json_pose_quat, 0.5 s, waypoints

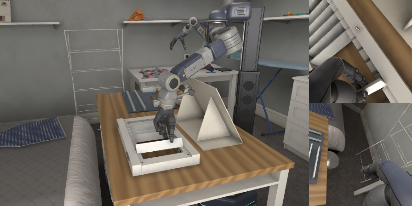R 399 -379 328, 0 0 -100, 100 0 0, 96, tips 15 -12 123, 21 106 124, 4 106 125, -13 107 122, -28 104 102. L 214 694 64, -28 49 -83, -51 65 56, 1, tips 14 -39 125, 24 -54 126, 6 -56 125, -10 -43 56, -22 -42 51. Base. Camera 32 1495 490, 28 -91 -31, -96 -29 -2
{"right": {"position": [0.399, -0.379, 0.328], "rotation": [0.001, 0.707, 0.707, 0.001], "gripper": 0.096, "thumb": [0.015, -0.012, 0.123], "index": [0.021, 0.106, 0.124], "middle": [0.004, 0.106, 0.125], "ring": [-0.013, 0.107, 0.122], "little": [-0.028, 0.104, 0.102]}, "left": {"position": [0.214, 0.694, 0.064], "rotation": [0.058, 0.300, -0.908, -0.288], "gripper": 0.001, "thumb": [0.014, -0.039, 0.125], "index": [0.024, -0.054, 0.126], "middle": [0.006, -0.056, 0.125], "ring": [-0.010, -0.043, 0.056], "little": [-0.022, -0.042, 0.051]}, "base": [0.000, 0.000, 0.000]}

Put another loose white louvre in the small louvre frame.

{"right": {"position": [0.398, -0.379, 0.328]}, "left": {"position": [0.210, 0.700, 0.054], "rotation": [0.064, 0.296, -0.909, -0.288], "gripper": 0.000, "thumb": [0.017, -0.051, 0.121], "index": [0.023, -0.048, 0.123], "middle": [0.006, -0.049, 0.121], "little": [-0.021, -0.042, 0.051]}}
